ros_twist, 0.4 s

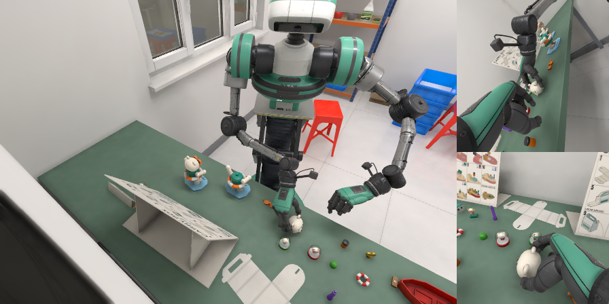R 518 76 851, 24 43 -87, 87 -50 0, 59, tips 15 9 124, 23 83 126, 6 83 125, -10 40 65, -21 39 59. L 469 220 893, 30 -23 -93, -18 94 -29, 12, tips 15 -28 125, 15 -66 125, 6 -43 74, -10 -40 66, -22 -39 59. Base. Camera 982 -60 1619, -71 -16 -68, -20 98 -2

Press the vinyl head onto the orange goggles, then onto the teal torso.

right_twist: {linear: {x: 0.000, y: 0.000, z: 0.000}, angular: {x: 0.00, y: 0.00, z: 0.00}}
right_gripper: {position: 0.041}
right_thumb: {thumb_x: 0.004, thumb_y: 0.053, thumb_z: -0.020}
right_index: {index_x: -0.002, index_y: -0.034, index_z: -0.008}
right_middle: {middle_x: 0.000, middle_y: -0.033, middle_z: -0.011}
right_ring: {ring_x: 0.000, ring_y: 0.000, ring_z: -0.007}
right_little: {little_x: 0.001, little_y: 0.001, little_z: -0.007}
left_twist: {linear: {x: 0.000, y: 0.000, z: 0.000}, angular: {x: 0.00, y: 0.00, z: 0.00}}
left_gripper: {position: 0.012}
left_thumb: {thumb_x: 0.000, thumb_y: 0.000, thumb_z: 0.000}
left_index: {index_x: 0.000, index_y: 0.000, index_z: 0.000}
left_middle: {middle_x: 0.000, middle_y: 0.000, middle_z: 0.000}
left_ring: {ring_x: 0.000, ring_y: 0.000, ring_z: 0.000}
left_little: {little_x: 0.000, little_y: 0.000, little_z: 0.000}
cmd_vel: {linear: {x: 0.000, y: 0.000}, angular: {z: 0.000}}
